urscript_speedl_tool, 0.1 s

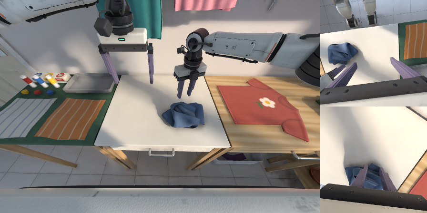R 127 404 400, 0 100 0, 95 0 32, 45. L -104 265 345, 0 100 0, -100 0 0, 128. Base. Head 0 52. Camera 1288, 0 78 62, 100 0 0

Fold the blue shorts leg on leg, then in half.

speedl(in_tool([-0.002, -0.009, 0.013, 0.00, 0.00, 0.70]), a=5) # right
rq_move(165) # right
speedl(in_tool([0.000, 0.000, 0.000, 0.00, 0.00, 0.00]), a=5) # left
rq_move(0) # left
set_base([0.000, 0.000, 0.00])
set_head([0.00, 0.00])
